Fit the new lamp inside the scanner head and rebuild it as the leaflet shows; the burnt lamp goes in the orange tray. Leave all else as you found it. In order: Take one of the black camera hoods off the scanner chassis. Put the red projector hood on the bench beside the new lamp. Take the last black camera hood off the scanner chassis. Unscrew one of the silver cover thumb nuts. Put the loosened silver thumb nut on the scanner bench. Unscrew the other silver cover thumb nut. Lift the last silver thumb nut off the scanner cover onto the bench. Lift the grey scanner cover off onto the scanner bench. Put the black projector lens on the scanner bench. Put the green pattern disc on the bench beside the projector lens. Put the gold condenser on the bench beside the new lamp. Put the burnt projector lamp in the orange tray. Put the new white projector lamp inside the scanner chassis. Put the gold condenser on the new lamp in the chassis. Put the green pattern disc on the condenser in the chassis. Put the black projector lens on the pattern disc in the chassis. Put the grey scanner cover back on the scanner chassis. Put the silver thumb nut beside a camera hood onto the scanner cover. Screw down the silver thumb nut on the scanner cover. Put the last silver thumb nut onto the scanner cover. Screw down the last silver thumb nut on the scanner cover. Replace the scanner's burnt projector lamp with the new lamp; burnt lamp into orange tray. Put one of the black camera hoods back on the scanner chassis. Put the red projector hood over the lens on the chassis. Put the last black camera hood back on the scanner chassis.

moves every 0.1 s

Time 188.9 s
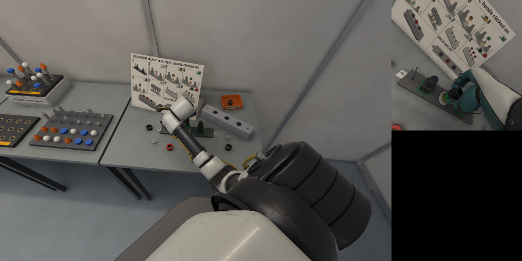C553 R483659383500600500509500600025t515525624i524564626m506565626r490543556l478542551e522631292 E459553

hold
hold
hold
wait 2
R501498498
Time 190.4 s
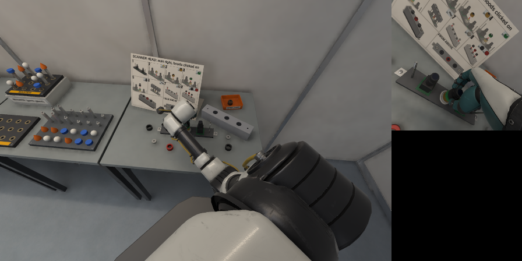C553 R484663383500600500509500600025t515524624i523564625m506565625r490543556l478542551e522631291 E459553

R500502499
hold
hold
hold
Rt500509498i500496499m500495498
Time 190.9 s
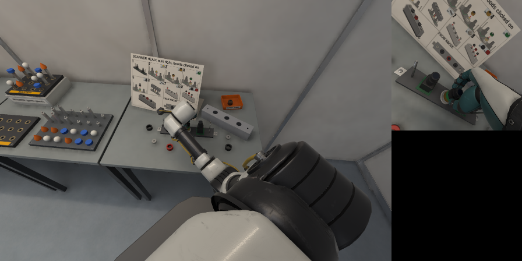C553 R484663383500600500509500600025t515524624i523564625m506565625r490543556l478542551e523631290 E459553

Rt501500500i500499500m500499500
Rt500498500i500502500m500502500
Rt500496500i500505500m500504500
Rt500491500i500512500m500512500r500499502l500499501
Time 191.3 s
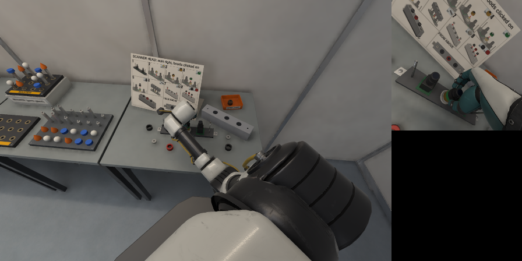C553 R484663383500600500509500600031t515521625i523566625m506567625r490543556l478542551e523631291 E459553

Rt500480499i500523500m500523499r500496504l500498505
Rt500484500i500520501m500520500r500499505l500499504
Rt500491500i500512500r500499503
Rr500501504l501499504
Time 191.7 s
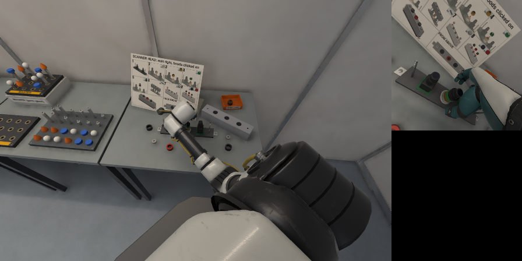C553 R484663383500600500509500600071t515503625i524589626m506590625r490541561l478540555e523631290 E459553

Rl501499504
R499498499r500501503l501499504
Rr500500502
R501491499500501500500l500500501
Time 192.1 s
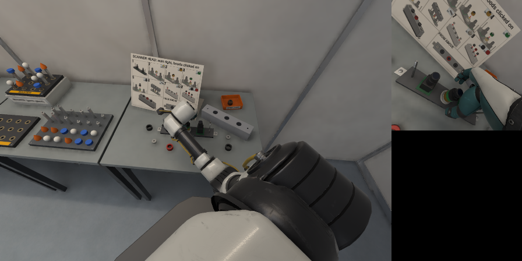C553 R484663383500600500509500600072t515503625i524590625m506590625r490542564l479539559e522631290 E459553

R504480500500503500500r500499501
R512473502500505500500r500499501
R524473504500508500500
R536478506500510500500
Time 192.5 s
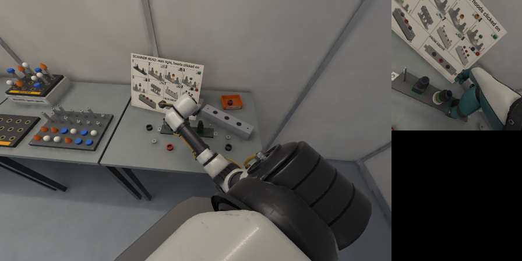C553 R489655384500600500516500599072t515503625i524590625m506590625r490540566l479539560e526630294 E459553

R544485508500512500500
R549491508500513500500
R549495509500514500500
R549499509500514500500
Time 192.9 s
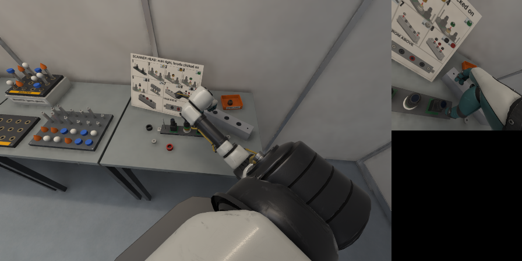C553 R509651388500600500534500594072t515503625i524590625m506590625r490540566l479539560e544625300 E459553

R548501509500514499500
R548504509500514499500
R547507508500512500500
R540509507500510500500
